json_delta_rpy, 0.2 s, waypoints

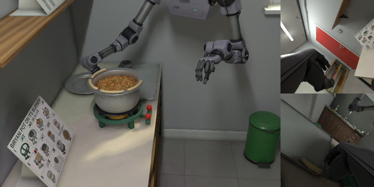R 383 -390 75, 0 0 -100, -45 89 0, 21, tips 15 29 124, 22 65 126, 5 65 125, -11 40 66, -27 37 60. L 497 322 400, 64 17 -75, -76 20 -61, 34, tips 15 -23 124, 23 -71 126, 5 -71 126, -11 -40 66, -27 -38 59. Base. Camera 1727 898 1122, -69 -52 -51, -59 81 -4

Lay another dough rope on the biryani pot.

{"right": {"position": {"x": -7.4, "y": -3.9, "z": -9.9}, "rotation": {"roll": -3.4, "pitch": -5.3, "yaw": 0.7}, "grip": 0.25, "thumb": {"thumb_x": 0.0, "thumb_y": -2.0, "thumb_z": 0.0}, "index": {"index_x": 0.0, "index_y": 1.0, "index_z": 0.0}, "middle": {"middle_x": 0.0, "middle_y": 2.0, "middle_z": 0.0}, "ring": {"ring_x": -0.2, "ring_y": 0.0, "ring_z": 0.1}, "little": {"little_x": -0.3, "little_y": 0.0, "little_z": -0.7}}, "left": {"position": {"x": 0.0, "y": 0.0, "z": 0.1}, "thumb": {"thumb_x": -0.1, "thumb_y": -0.1, "thumb_z": 0.0}, "index": {"index_x": 0.0, "index_y": -0.5, "index_z": 0.0}, "middle": {"middle_x": 0.0, "middle_y": 0.1, "middle_z": 0.0}, "ring": {"ring_x": -0.1, "ring_y": 0.0, "ring_z": 0.1}, "little": {"little_x": -0.1, "little_y": -0.2, "little_z": -0.5}}}
